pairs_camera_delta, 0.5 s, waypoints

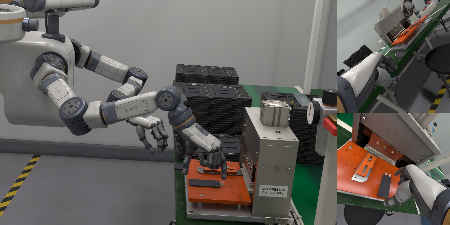R 94 158 1357, -5 97 26, 98 10 -18, 59, tips 15 -4 124, 15 97 125, 6 44 74, -10 40 66, -21 39 59. L -41 120 1696, 34 94 3, -78 27 57, 22, tips 15 -29 124, 23 -65 125, 6 -65 125, -10 -40 66, -21 -39 59. Camera 620, 6 -96 -29

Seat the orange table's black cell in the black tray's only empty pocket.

R: position x=+1 y=+18 z=+6 rotation rx=+0.0 ry=+0.0 rz=+0.1 grip=-1 thumb thumb_x=+0 thumb_y=+0 thumb_z=+0 index index_x=+0 index_y=+0 index_z=+0 middle middle_x=+0 middle_y=+0 middle_z=+0 ring ring_x=+0 ring_y=+0 ring_z=+0 little little_x=+0 little_y=+0 little_z=+0 | L: position x=+0 y=+0 z=+0 grip=+1 thumb thumb_x=+0 thumb_y=+0 thumb_z=+0 index index_x=+1 index_y=+0 index_z=+0 middle middle_x=+0 middle_y=+0 middle_z=+0 ring ring_x=+0 ring_y=+0 ring_z=+0 little little_x=+0 little_y=+0 little_z=-1
